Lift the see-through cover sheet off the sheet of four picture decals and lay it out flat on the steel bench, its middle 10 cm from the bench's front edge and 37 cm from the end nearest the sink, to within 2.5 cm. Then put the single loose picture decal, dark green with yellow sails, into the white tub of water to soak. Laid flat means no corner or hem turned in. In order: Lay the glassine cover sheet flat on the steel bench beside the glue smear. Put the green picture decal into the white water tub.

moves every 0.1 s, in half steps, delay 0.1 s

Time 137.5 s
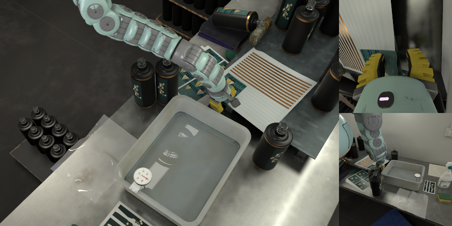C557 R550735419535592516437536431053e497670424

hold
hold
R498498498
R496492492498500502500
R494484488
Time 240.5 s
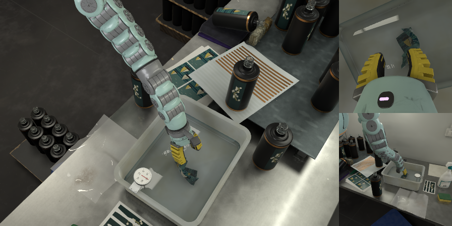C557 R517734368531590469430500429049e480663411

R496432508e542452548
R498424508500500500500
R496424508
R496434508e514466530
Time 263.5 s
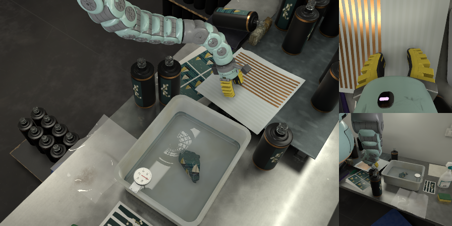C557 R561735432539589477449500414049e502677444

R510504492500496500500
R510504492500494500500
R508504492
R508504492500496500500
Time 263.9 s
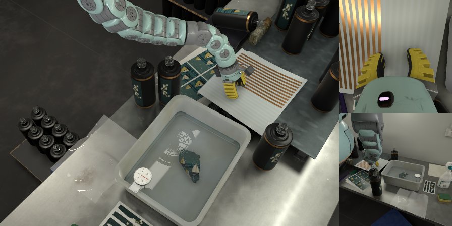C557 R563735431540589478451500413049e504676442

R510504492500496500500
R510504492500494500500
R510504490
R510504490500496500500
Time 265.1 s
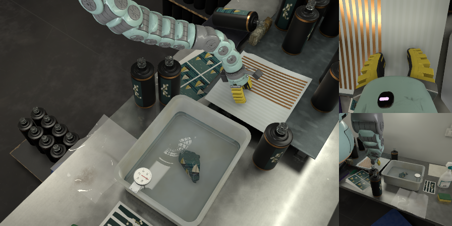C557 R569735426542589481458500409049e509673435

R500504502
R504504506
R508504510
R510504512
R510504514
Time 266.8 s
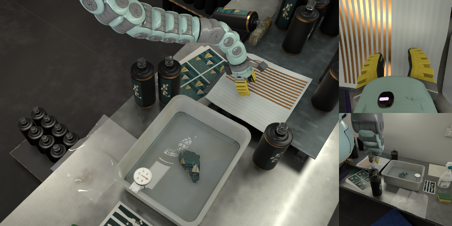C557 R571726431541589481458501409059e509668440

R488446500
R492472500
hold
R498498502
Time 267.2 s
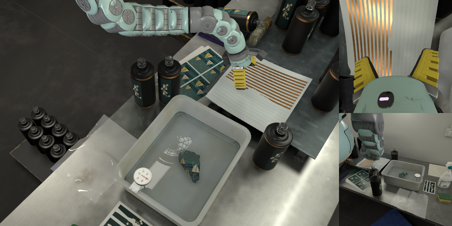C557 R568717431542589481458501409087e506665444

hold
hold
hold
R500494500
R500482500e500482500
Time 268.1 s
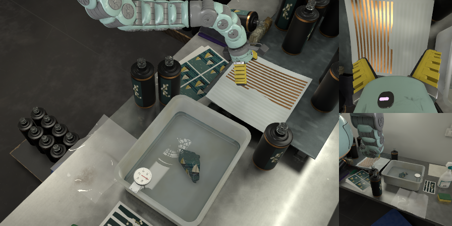C557 R568709431541589481458500409087e506657444

R500454500e500454500
R500458500e500456500
R500454500e500454500
R500454502e500452500
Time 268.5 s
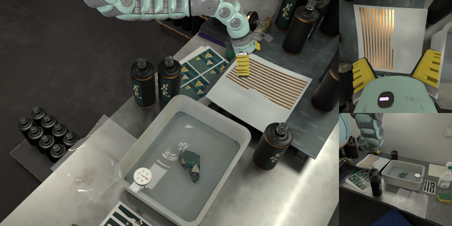C557 R568699431541589481458500409087e506647444

R500458500e500456500
R500464500e500460498
R500472500e500468498
Re502480496
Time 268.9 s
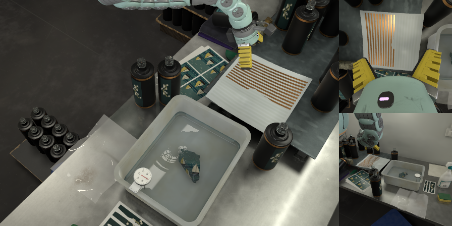C557 R568690432542589481458500409087e506638444

hold
hold
hold
hold
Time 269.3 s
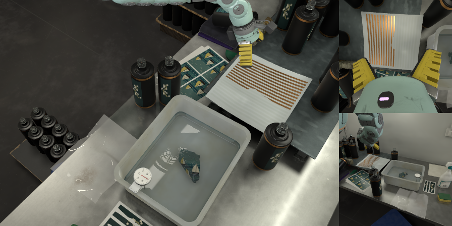C557 R568690432541589481458500409087e506638444

hold
hold
hold
hold
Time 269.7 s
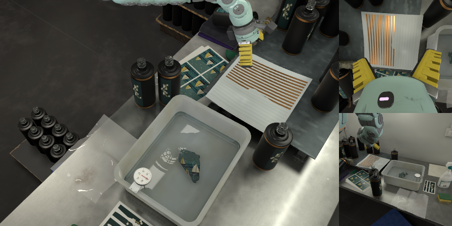C557 R568690432541589481458500409087e506638444

hold
hold
hold
hold
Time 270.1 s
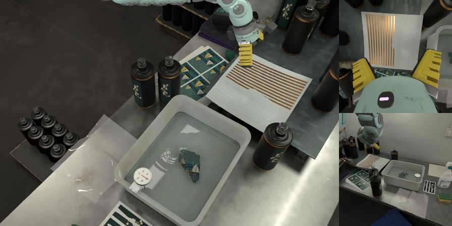C557 R568690432541589481458500409087e506638444

done
